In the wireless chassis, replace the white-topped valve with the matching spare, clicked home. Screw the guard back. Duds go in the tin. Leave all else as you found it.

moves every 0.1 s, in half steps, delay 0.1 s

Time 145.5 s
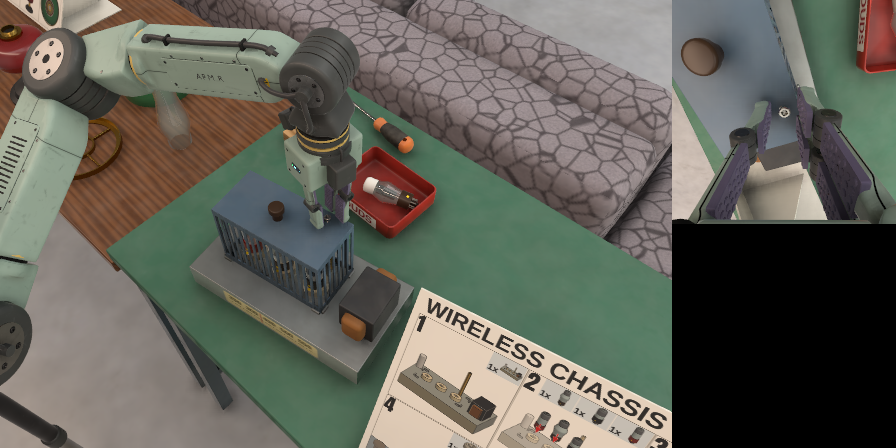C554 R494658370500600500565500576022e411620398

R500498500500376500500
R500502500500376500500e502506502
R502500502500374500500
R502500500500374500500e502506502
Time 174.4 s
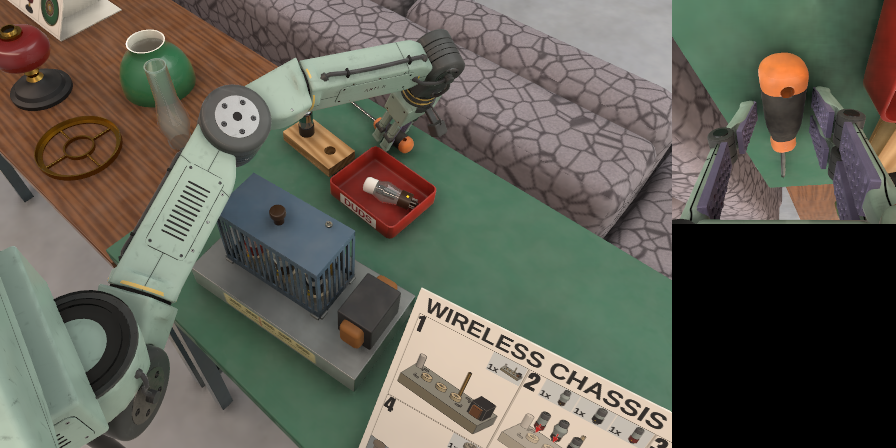C554 R526702453479594527420500440039e462636390

R500502500500500500461
hold
hold
hold
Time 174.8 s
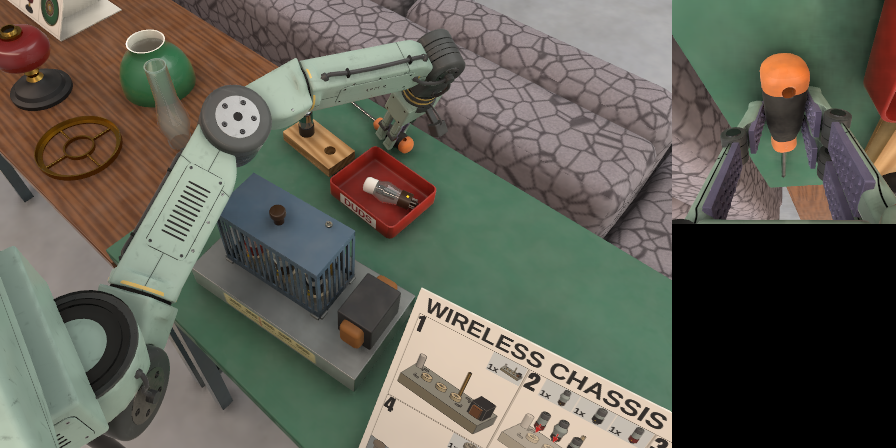C554 R526702453479594527420500440032e462636390

hold
R500492500
R500474500
R500448502
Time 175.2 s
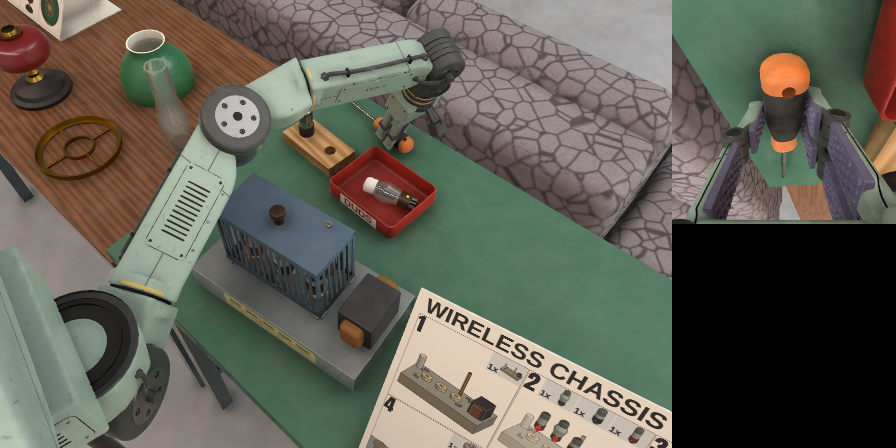C554 R526700453479594527420500440032e462635389

R500428500
R502414500
R502406500e518466479
R500418498e519470481
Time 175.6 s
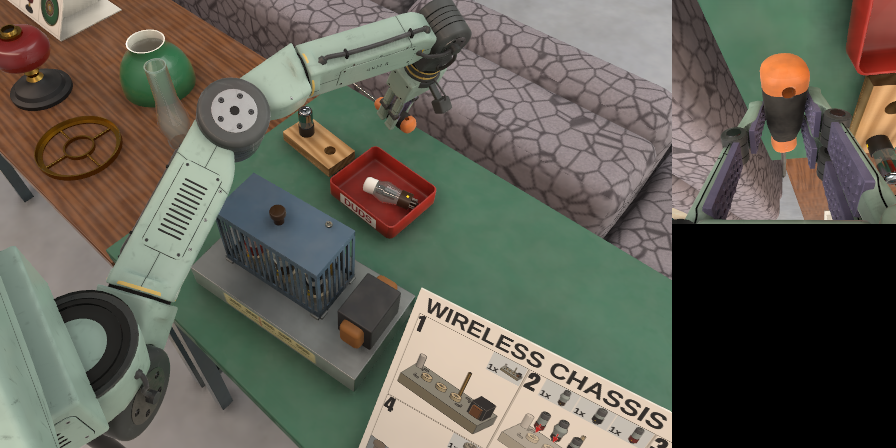C554 R526683453480594527420500440032e464630387

R500438500e515478484
R500466500
R500484500
hold
